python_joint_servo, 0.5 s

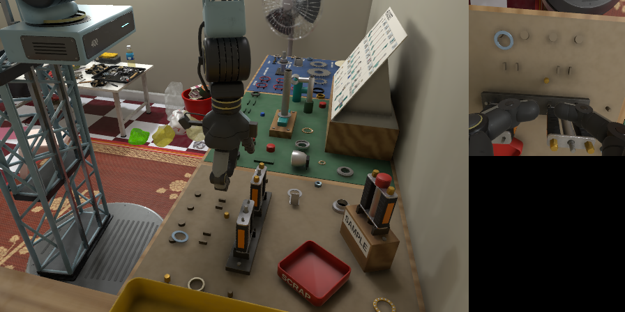R joints 8 48 -25 119 51 24 -157, 542 -269 878, 0 0 -100, 12 99 0, 18, tips 0 -22 158, 30 125 157, 0 20 160, -30 124 158. Torso joints 620. Base. Camera 634 -916 1359, -10 84 -54, 99 12 0
arm.servo_j([0.142, 0.842, -0.435, 2.079, 0.890, 0.412, -2.741])
arm.gripper.move(0.018)
arm.move_thumb(0.000, -0.022, 0.158)
arm.move_index(0.030, 0.125, 0.157)
arm.move_middle(0.000, 0.020, 0.160)
arm.move_ring(-0.030, 0.124, 0.158)
torso.move(0.620)
base.move(0.000, 0.000, 0.000)

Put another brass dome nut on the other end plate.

arm.servo_j([0.288, 0.952, -0.255, 2.037, 0.899, 0.262, -2.823])
arm.move_middle(0.000, 0.019, 0.160)
